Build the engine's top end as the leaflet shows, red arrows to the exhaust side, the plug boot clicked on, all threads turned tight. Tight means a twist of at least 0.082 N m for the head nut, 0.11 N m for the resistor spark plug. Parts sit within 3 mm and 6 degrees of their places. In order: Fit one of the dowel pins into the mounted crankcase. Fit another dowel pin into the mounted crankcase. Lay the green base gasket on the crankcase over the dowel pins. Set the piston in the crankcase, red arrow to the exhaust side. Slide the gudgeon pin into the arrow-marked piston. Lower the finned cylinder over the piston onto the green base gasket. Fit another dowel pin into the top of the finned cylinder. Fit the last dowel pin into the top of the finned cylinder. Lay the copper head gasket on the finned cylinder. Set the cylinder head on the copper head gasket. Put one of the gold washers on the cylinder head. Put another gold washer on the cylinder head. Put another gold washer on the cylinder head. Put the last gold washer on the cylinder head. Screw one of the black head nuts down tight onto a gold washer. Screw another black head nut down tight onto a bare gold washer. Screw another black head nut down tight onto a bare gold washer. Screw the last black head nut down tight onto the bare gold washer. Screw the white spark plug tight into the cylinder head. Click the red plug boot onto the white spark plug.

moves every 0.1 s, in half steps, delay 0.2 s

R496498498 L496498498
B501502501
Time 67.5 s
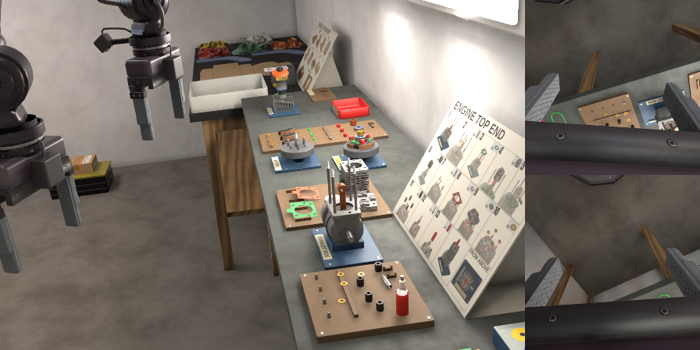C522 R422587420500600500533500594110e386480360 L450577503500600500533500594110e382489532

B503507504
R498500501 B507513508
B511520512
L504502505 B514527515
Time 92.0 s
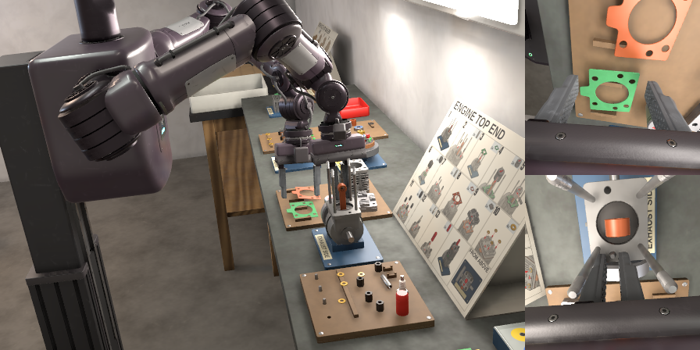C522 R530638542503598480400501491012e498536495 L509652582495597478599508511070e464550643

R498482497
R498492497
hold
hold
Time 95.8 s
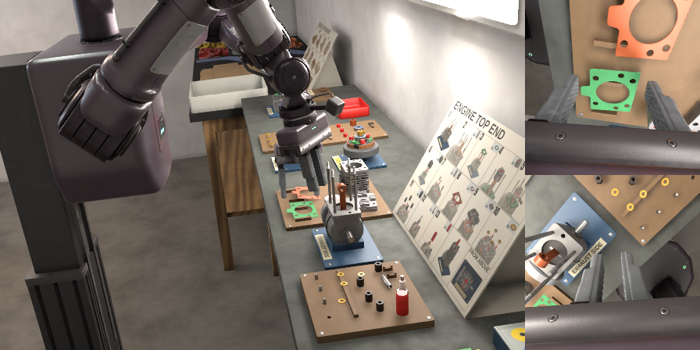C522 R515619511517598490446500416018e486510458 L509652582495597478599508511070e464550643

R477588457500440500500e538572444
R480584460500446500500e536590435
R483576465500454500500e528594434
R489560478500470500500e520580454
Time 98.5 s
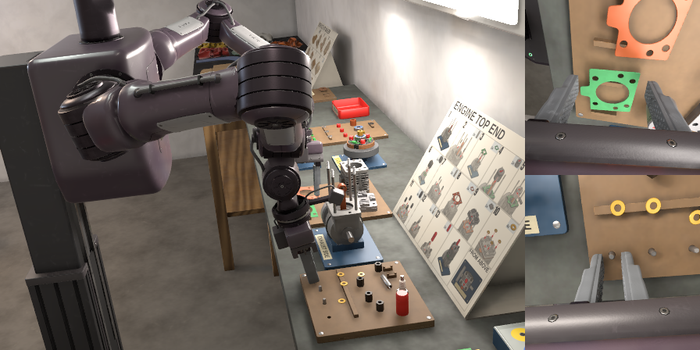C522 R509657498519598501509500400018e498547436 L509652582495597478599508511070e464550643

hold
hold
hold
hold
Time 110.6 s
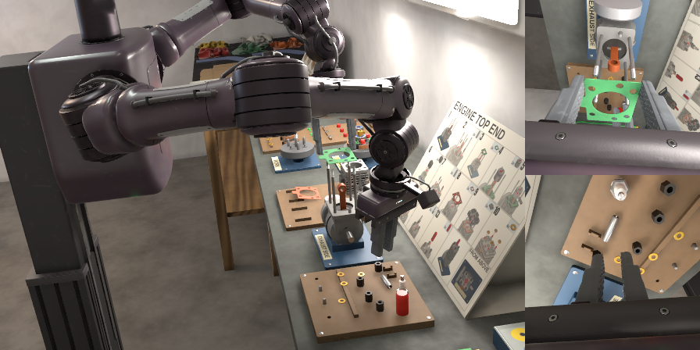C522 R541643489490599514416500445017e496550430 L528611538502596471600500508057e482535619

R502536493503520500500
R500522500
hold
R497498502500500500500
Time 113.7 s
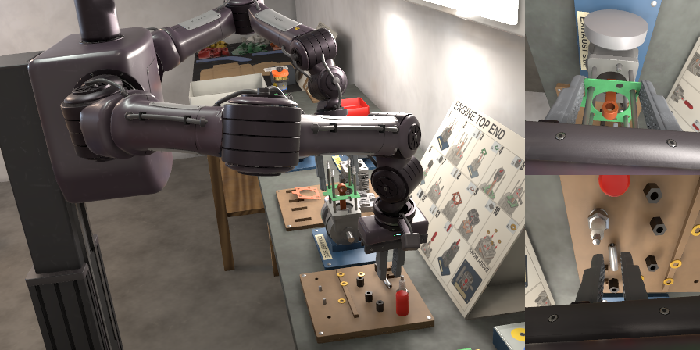C522 R543652485496597522402500482017e493558424 L528632539502595470600500508057e486544620

L498516501
L498514501
hold
hold
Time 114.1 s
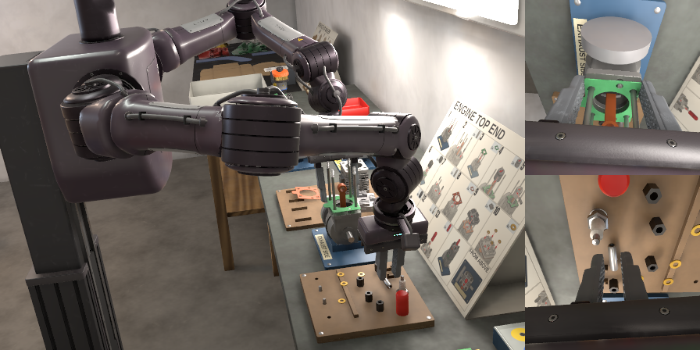C522 R543652485496597522402500482017e493558424 L528637539503595470600500508057e487547619

hold
L497504502
L497500502501500502510
hold
hold
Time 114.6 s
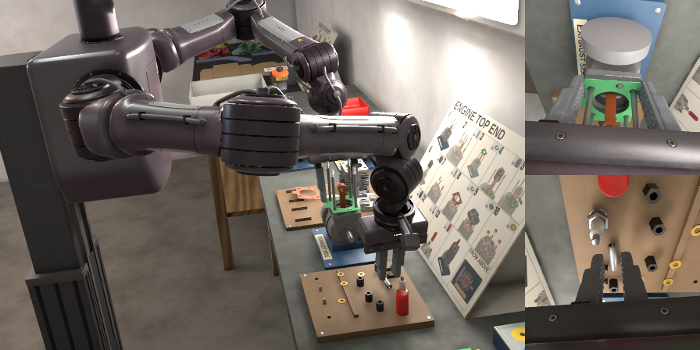C522 R543652485496597522402500482017e493558424 L528637539503595470600500508057e487547619

hold
L497496500
hold
hold
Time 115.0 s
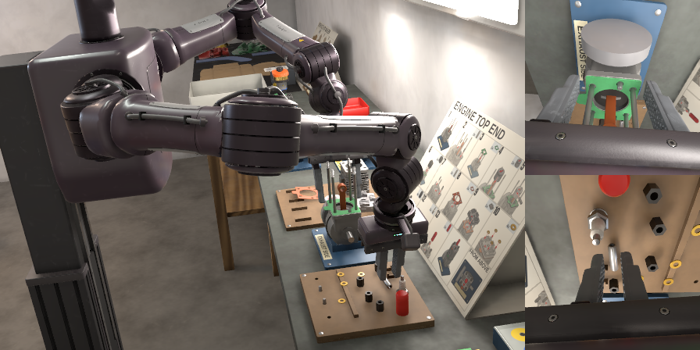C522 R543652485496597522402500482017e493558424 L528637539502595470600501508067e487547619

hold
L497476515
L495458534502498499486
L495470556509494498500
L494498575517488502500e485484514
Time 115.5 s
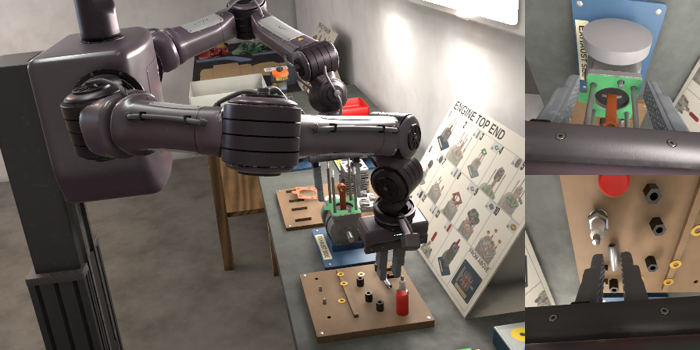C522 R543652485496597522402500482017e493558424 L528635540502596470600501508067e486547620

L495522586524482505500e492490506
L497540588528478507500e502502499
L496546584528480507500e506506495
L495546576525482506500e510508490
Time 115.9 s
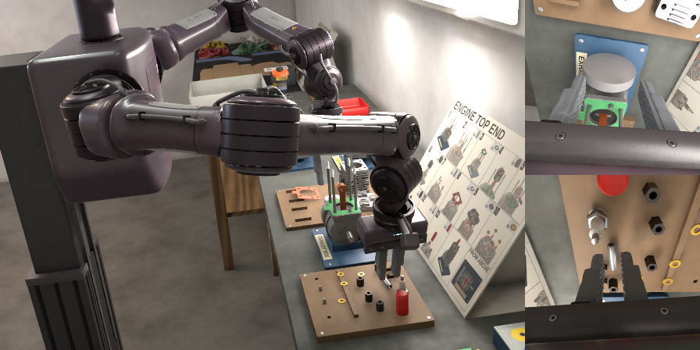C522 R543652485496597522402500482017e493558424 L528634555503598482599500517053e482543624

L496544551515488503500
L495540524508494501500
L498524507
hold
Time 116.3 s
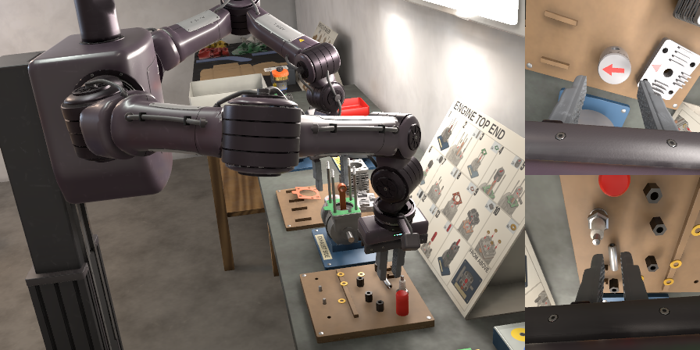C522 R543652485496597522402500482017e493558424 L527644571500600499595500530053e483545624

hold
L497498500
L497500500
L499516498
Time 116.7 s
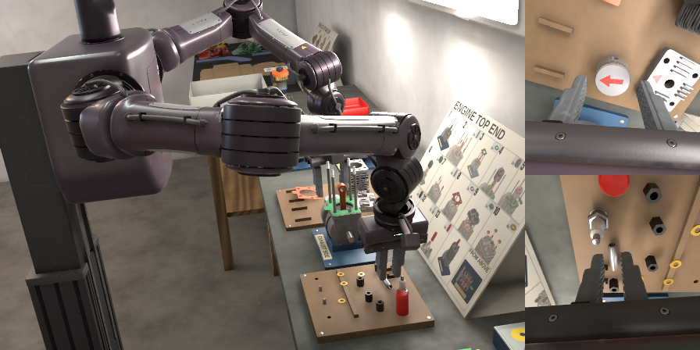C522 R543652485496597522402500482017e493558424 L527647572500600500595500531053e484547623

L499532498
L499530498
L497520500
L496510501
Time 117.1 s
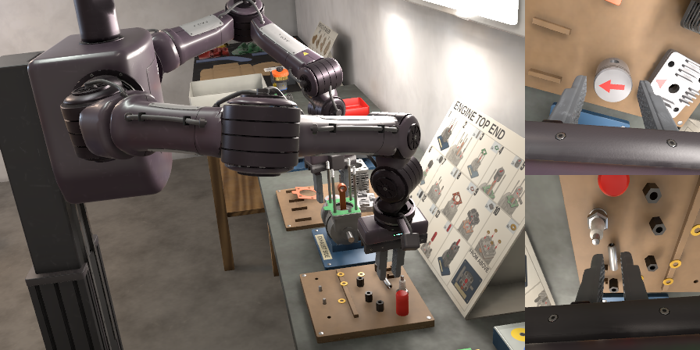C522 R543652485496597522402500482017e493558424 L527652571500600500595500531053e485549622

hold
hold
L498500501500500500460
L498500501500500500460
L497498500500500500460
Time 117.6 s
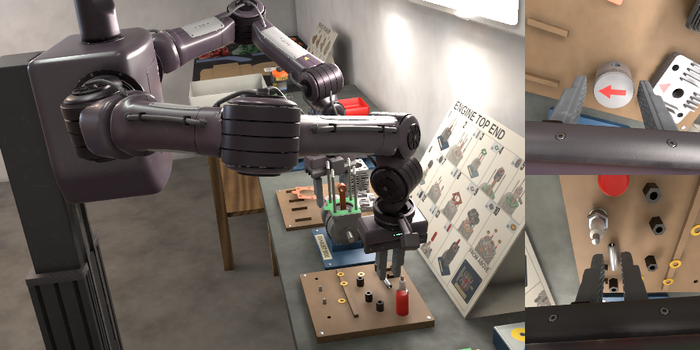C522 R543652485496597522402500482017e493558424 L527654571500600500595500531053e485550622

L497498500500500500460
L497498500500500500490
L498498501500500500490
L498498501500500500490
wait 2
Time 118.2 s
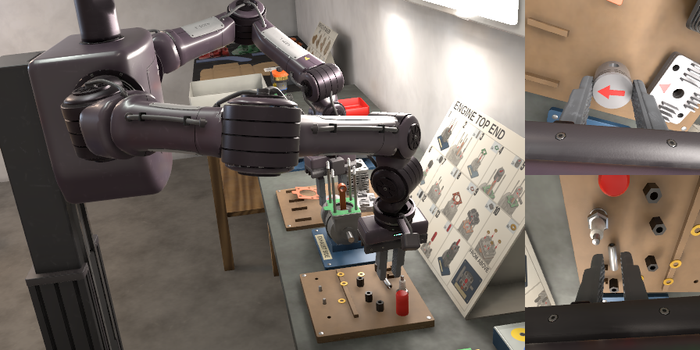C522 R543652485496597522402500482017e493558424 L527654571500600500595500531040e485550622

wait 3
L499474498
L499450496
L498432484500504500500e498464491
L497422470500506500500e501458484
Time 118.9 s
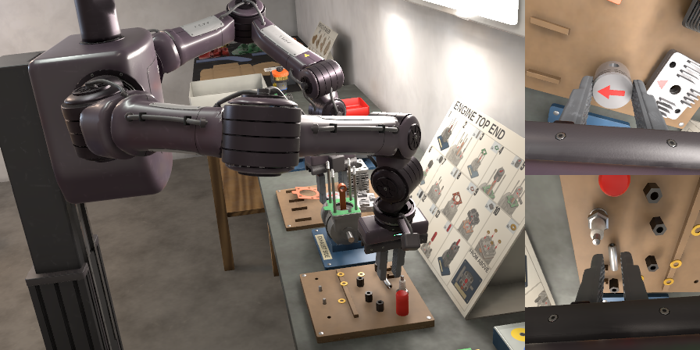C522 R543652485496597522402500482017e493558424 L528650571500600500595500531040e485549622

L498414458500508500500e505458474
L499412453500510500500e503446465
L499408453500510500500e500434454
L499408453500510500500e494426449
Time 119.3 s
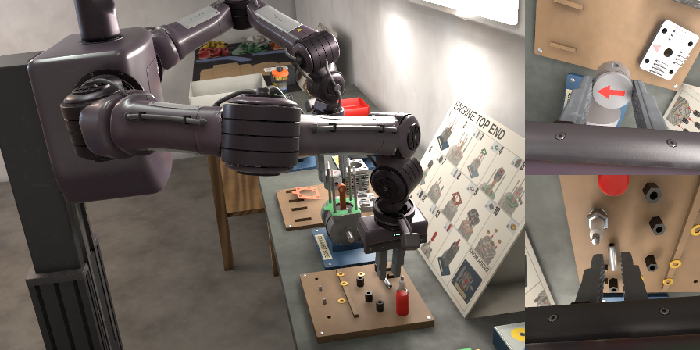C522 R543652485496597522402500482017e493558424 L528633564500600500597500526040e484541620

L499408453498510501500e491432449
L500410450498512501500e488436444
Re505494506 L500424440500512500500e494448436
L501442426500510500500e507468430
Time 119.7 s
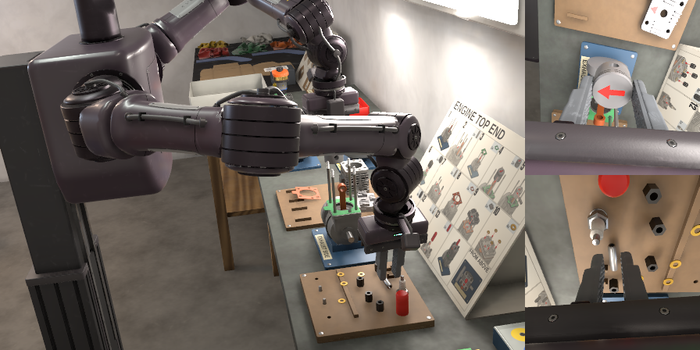C522 R543652485496597522402500482017e493558424 L528613553500600500598500518040e482525611

L503472418500510500500
L501506422500510500500
L500540450
L498560484
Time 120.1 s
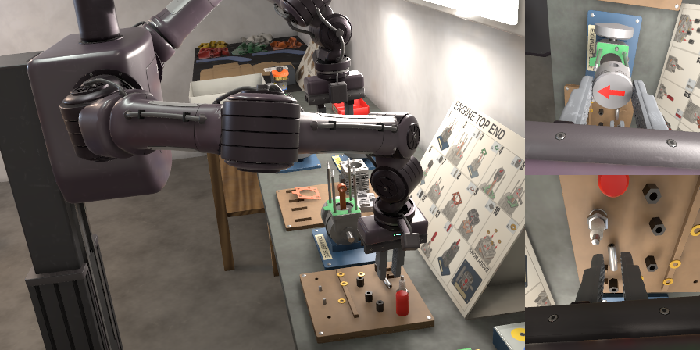C522 R543652485496597522402500482017e493557424 L529603536500600501600500510040e482517596

L498560504
L498548507
L497526502
hold
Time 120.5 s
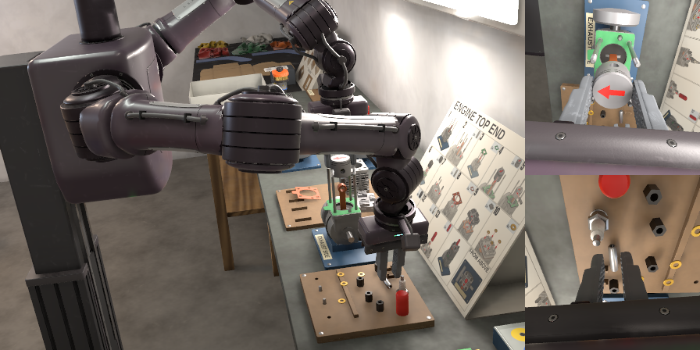C522 R543652485496597522402500482017e493557424 L529616532499600500600501509040e488523591

hold
hold
hold
hold
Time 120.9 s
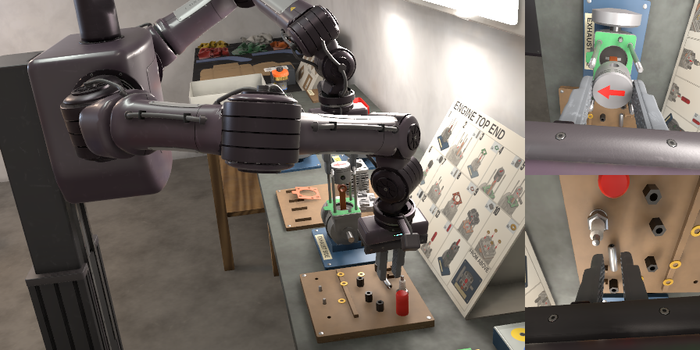C522 R543652485496597522402500482017e493557424 L529618532500600500600500508040e489525591

L498498504
L496498505
hold
hold
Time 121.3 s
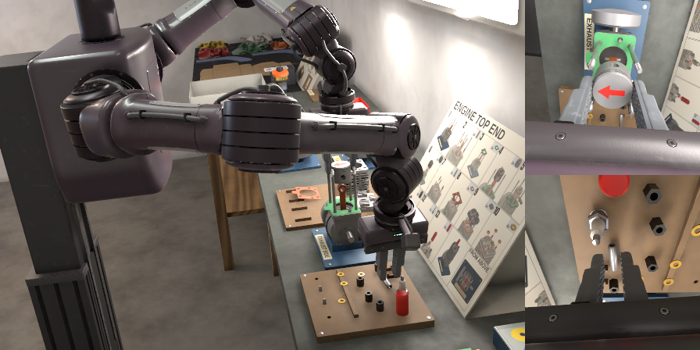C522 R543652485496597522402500482017e493557424 L529618532500600500600500508040e489525592

hold
L500500503
L501504502
L498512501e504504489
L497520502
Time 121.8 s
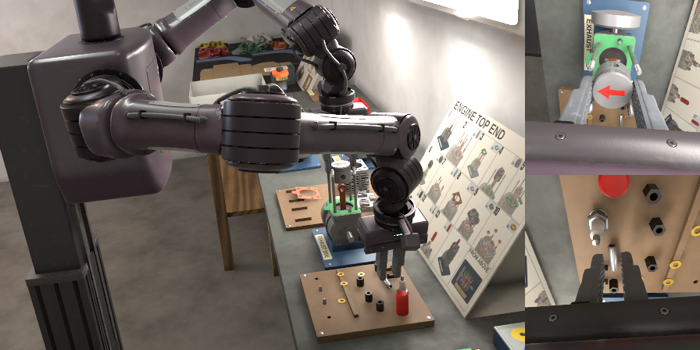C522 R543652485496597522402500482017e493557424 L529618532500600500600500509040e489525592

L497522502
L497524502
L497524502
L497520502
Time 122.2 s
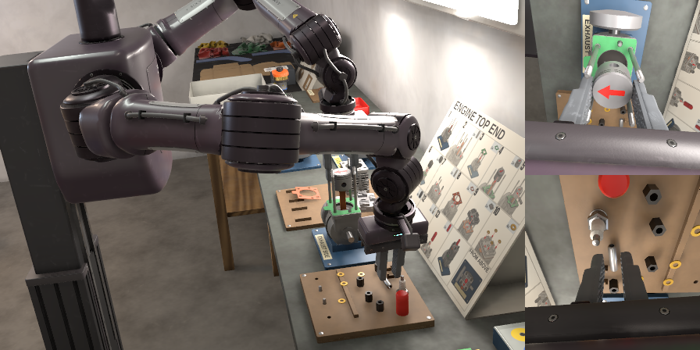C522 R543652485496597522402500482017e493557424 L529623532500600500600500508040e490526591

L497510502
hold
hold
L497502502500502500511
hold
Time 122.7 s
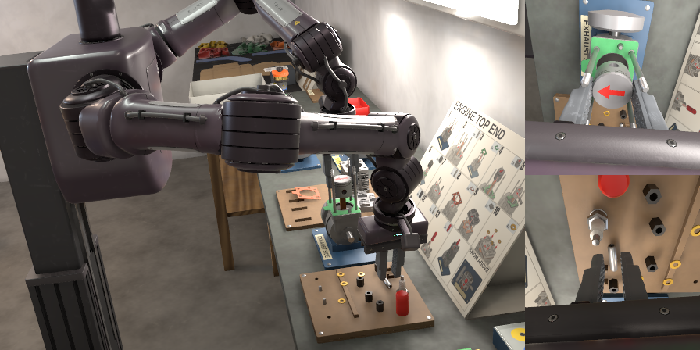C522 R543652485496597522402500482017e493557424 L529626532500600500600500508040e491528591

hold
hold
hold
L498500501
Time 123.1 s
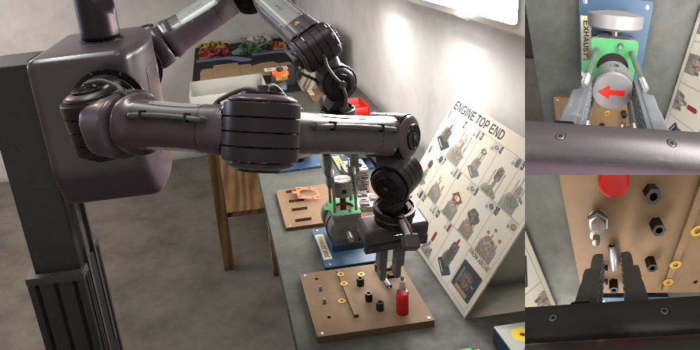C522 R543652485496597522402500482017e493557424 L529626532500600500600500508040e491528591

hold
hold
hold
hold
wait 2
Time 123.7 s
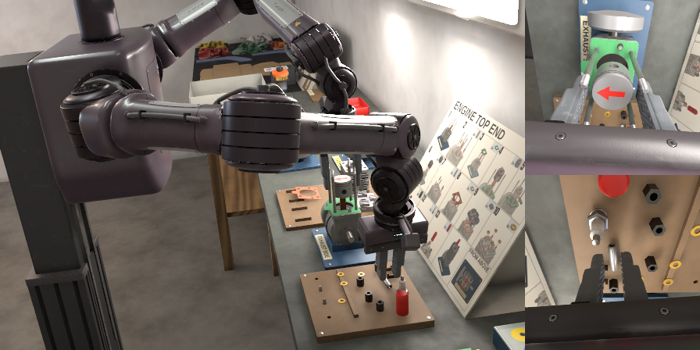C522 R543652485496597522402500482017e493557424 L529626532500600500600500508051e491528591

hold
R497514502 L497498500
R495528504
R497526502
R500516503 L497500502
R497508502
hold
